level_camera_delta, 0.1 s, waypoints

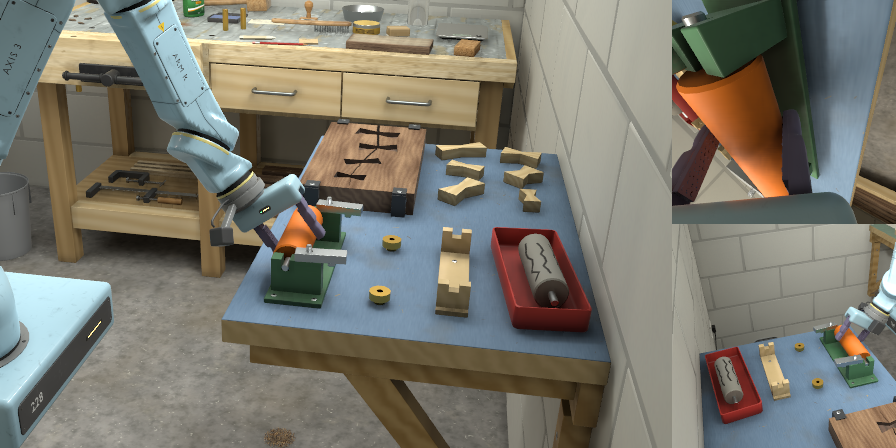R -62 536 1077, 58 82 -6, -81 58 13, 57. Camera 571, 1 42 91, 100 -3 0

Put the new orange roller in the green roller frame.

R480480500500500500500
